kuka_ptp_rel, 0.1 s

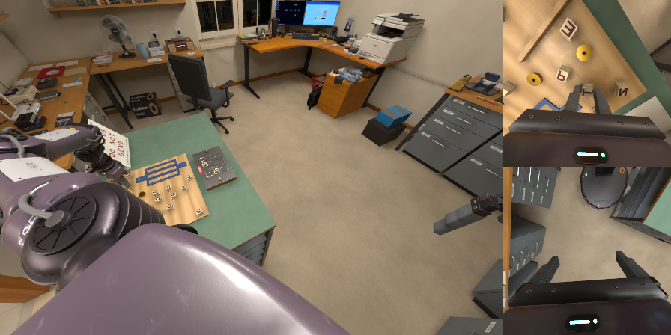R joints -17 139 43 121 -74 47 154, 387 -217 380, 0 0 -100, 0 100 0, 110. L joints 98 102 -132 50 -61 20 60, 137 766 31, 0 0 -100, -27 96 0, 26. Torso joints 835. Base. Head 35 50. Camera 117 48 661, 52 37 -77, 57 -82 0

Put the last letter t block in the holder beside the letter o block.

; hold
